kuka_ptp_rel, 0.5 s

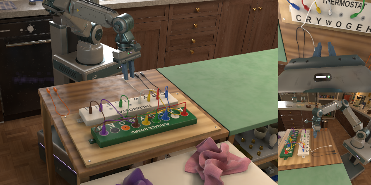R joints -106 -52 -95 96 -52 73 24, 553 -190 111, 15 5 -99, -11 -99 -6, 22. Torso joints 412. Base. Camera 1477 -1138 770, -59 65 -49, 72 69 5

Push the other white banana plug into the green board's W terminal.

PTP_REL {A1 -7.61, A2 -0.51, A3 -5.99, A4 -0.92, A5 11.23, A6 15.72, A7 11.00}
